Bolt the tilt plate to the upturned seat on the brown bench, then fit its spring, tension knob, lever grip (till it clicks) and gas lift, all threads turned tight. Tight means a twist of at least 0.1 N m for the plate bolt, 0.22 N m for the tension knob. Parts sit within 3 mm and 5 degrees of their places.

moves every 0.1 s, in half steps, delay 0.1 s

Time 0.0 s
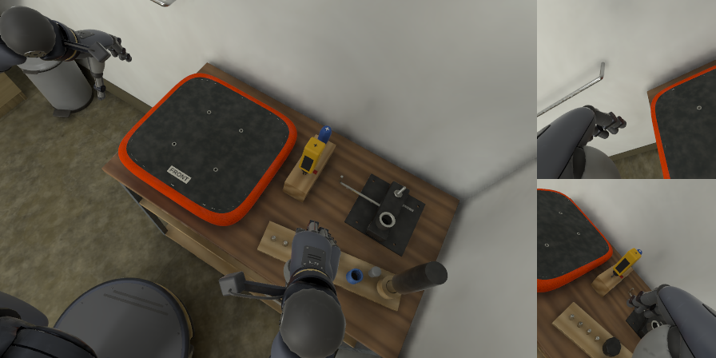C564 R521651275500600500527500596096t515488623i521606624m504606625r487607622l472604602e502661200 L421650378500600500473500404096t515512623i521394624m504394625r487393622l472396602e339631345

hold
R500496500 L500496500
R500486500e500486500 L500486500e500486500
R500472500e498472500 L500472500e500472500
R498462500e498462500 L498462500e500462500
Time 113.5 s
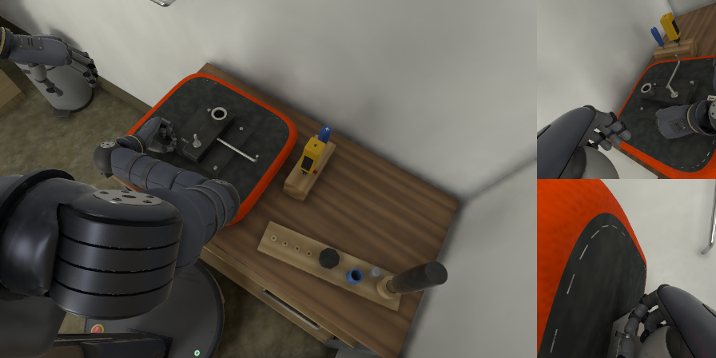C564 R446710373577562518478500597000t518537605i518558607m506544565r490542557l478541552e483656304 L399654373510599504407510464061t515491625i521415626m504415625r488414622l473412609e314644323

R500502500
hold
R500504498
hold
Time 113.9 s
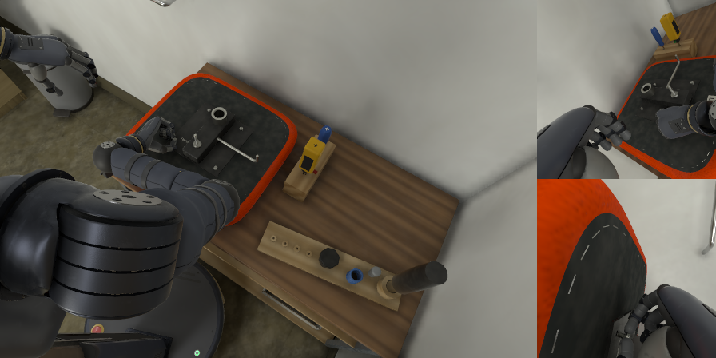C564 R446710373577562518478500598000t518537605i518558607m506544565r490542557l478541552e483656304 L399654373510599504407510464061t515491625i521415626m504415625r488414622l473412609e314644323

R500502500
hold
Rt500501500i500498500
Rt499501502i500498502m500499510r500498509l501498508
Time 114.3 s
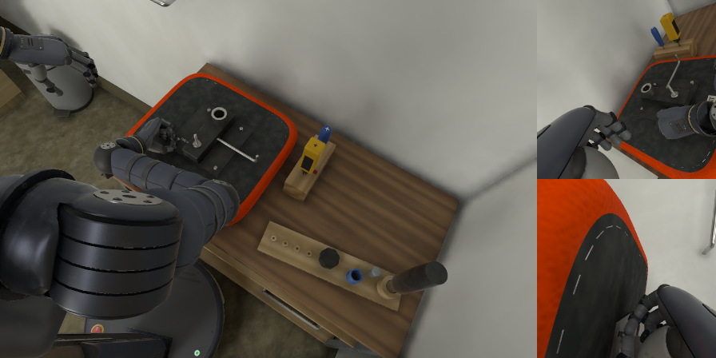C564 R446710373577562518478500597000t518539604i519556606m506544565r490542557l478541552e483656304 L399654373510599504407510464061t515491625i521415626m504415625r488414622l473412609e314644323

Ri500497502
Rt499502502i500497501
Rt500499500i500499499
Rt501502498i501497498m500500499r500500499l500500499
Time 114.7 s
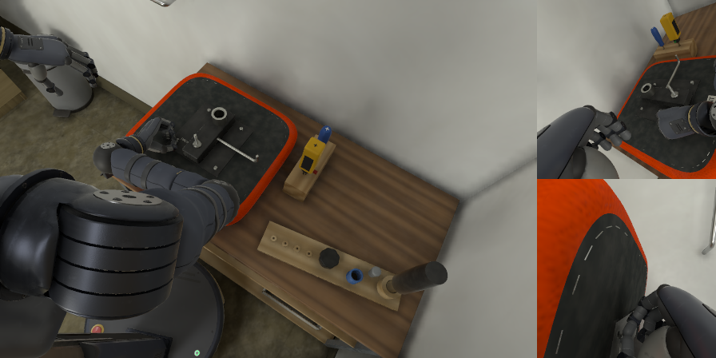C564 R446710373577562518478500597000t517540606i519554608m506543574r490540566l479539559e483656304 L399654373510599504407510464061t515491625i521415626m504415625r488414622l473412609e314644323

R500498500t501502499m500500497r500500497l500500497e500496506
R500490500500502500500t500503499e504494508
R502482500500504502500i500498499m500500497r500500497l500500497
R504484500502508506500t500503499i500497499m500500497r500500497l500500498
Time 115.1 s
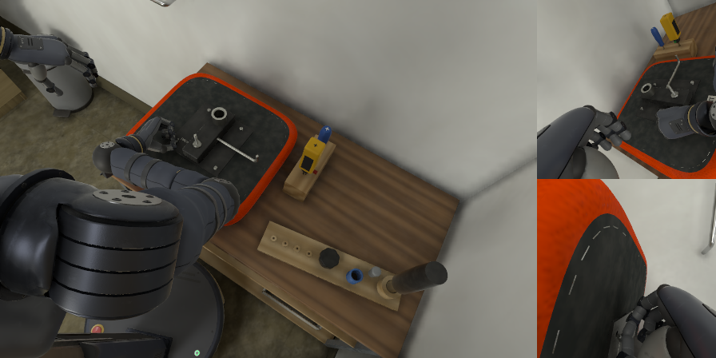C564 R446709373577562517479500598000t518541606i520553607m506543571r490540564l479539557e483655305 L399654373510599504407510464061t515491625i521415626m504415625r488414622l473412609e314644323

R506490500505514512500m500500497r500500497l500501498
R508496498507520516500m500500497r500500497l501501498
R510498499509524518500t500502499i500498499m500500497r500501498l500501498
R510498499509526518500m500501498
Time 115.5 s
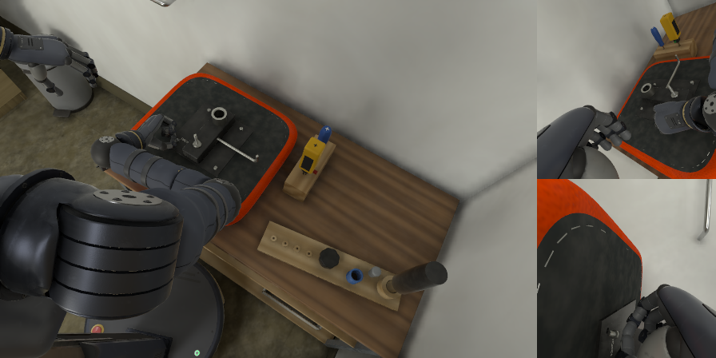C564 R447707372573567512488495599000t517541606i519552608m506543568r490540560l479540555e483656304 L399654373510599504407510464061t515491625i521415626m504415625r488414622l473412609e314644323

R510500499509526518500m500501500r499502500l500500501
R506500500505516512500m500500501r499501501
hold
Rt500501499i500499499m500500501
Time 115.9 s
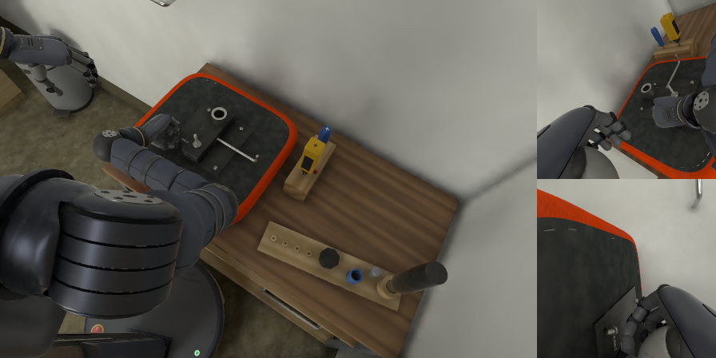C564 R449707372566575504506489599000t517541606i519552608m507544567r490541560l478541554e482657302 L399654373510599504407510464061t515491625i521415626m504415625r488414622l473412609e314644323

R500500500500500500500
R502500500500506504500
R504500498502516508500
R506502496505526512500
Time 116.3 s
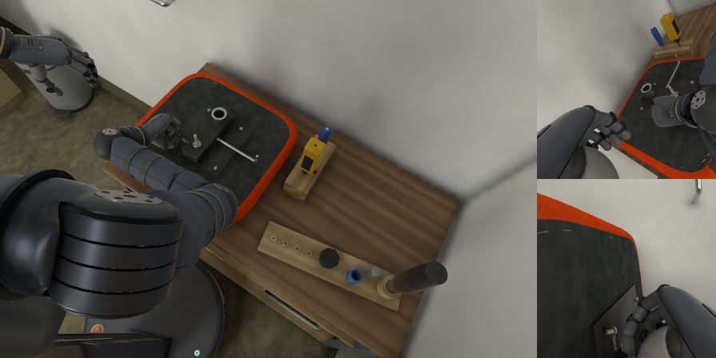C564 R449707372563577501513489599000t517541606i519553607m507544568r490541560l478541555e481657302 L399654373510599504407510464061t515491625i521415626m504415625r488414622l473412609e314644323

R508502496505530516500
R508502496505530516500t501502499i501498499
R508502496505532516500
R508504496505532514500i500498499
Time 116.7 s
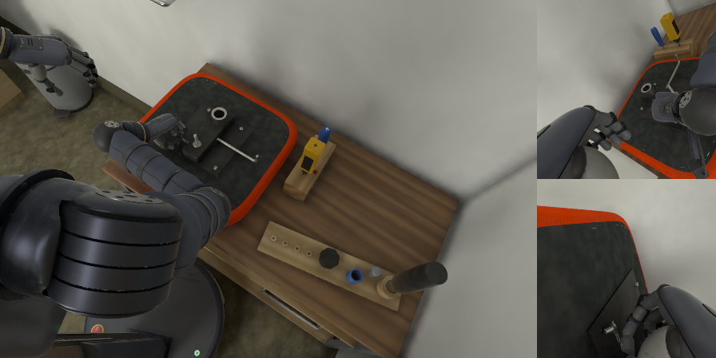C564 R450708370552585490537488592000t518541606i520553607m507544568r490541560l478541555e478658301 L399654373510599504407510464061t515491625i521415626m504415625r488414622l473412609e314644323

R508506498505528514500
R506508498505522512500
R504514498502514508500
R500516500502508504500
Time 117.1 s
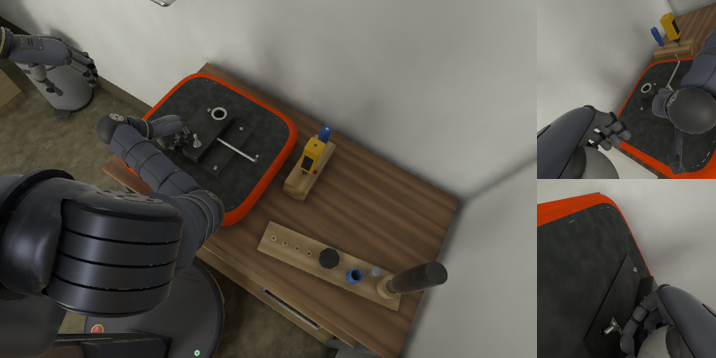C564 R451710370543589484553490584000t518541606i519553607m507544568r490541560l478541555e475659300 L399654373510599504407510464061t515491625i521415626m504415625r488414622l473412609e314644323

R496512502502506504500
R492506502502508506500
R488502505504512508500
R486500505505514510500
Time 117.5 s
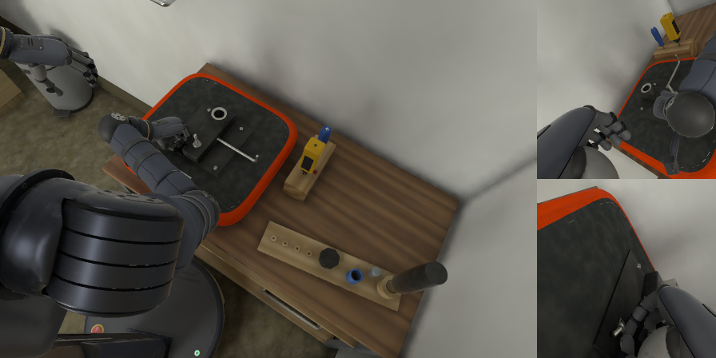C564 R450712370539591484558490581000t518541606i519553607m507544568r490541560l478541555e473659300 L399654373510599504407510464061t515491625i521415626m504415625r488414622l473412609e314644323

R484500505504516508500
R484500505504516508500e485494513
R486500507504514508500e491492517
R486500505504512508500e493494514
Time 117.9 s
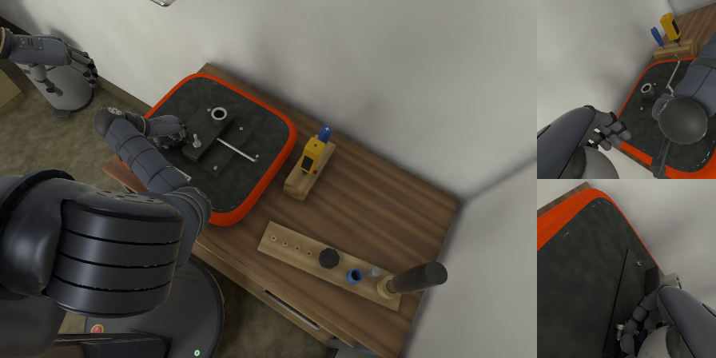C564 R446712371531594483567491573000t518541606i519553607m507544568r490541560l478541555e469659301 L399654373510599504407510464061t515491625i521415626m504415625r488414622l473412609e314644323

R486500505504512508500t501503499i501497499e493494512
R486500505504510508500m500500499r500500499l500500499e495494510
R488500505502508506500m500500498r500501498l500500498e497494510
R488500503502508506500t500502499i500498499e497496510
